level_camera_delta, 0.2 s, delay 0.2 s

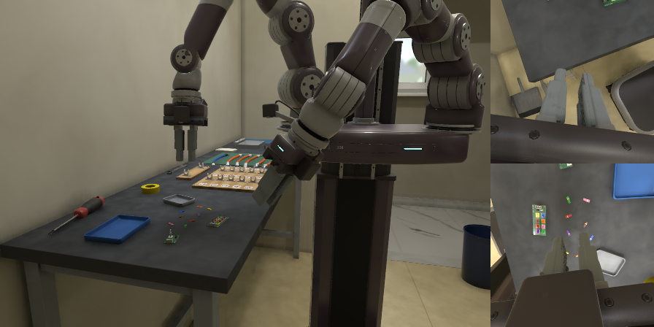R -142 141 774, -2 99 -14, -99 0 10, 18. L 37 182 587, -49 83 25, 68 20 70, 18. Camera 304, 0 20 98, 100 0 0

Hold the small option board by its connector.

R491527463494499500497 L448517525516472513497
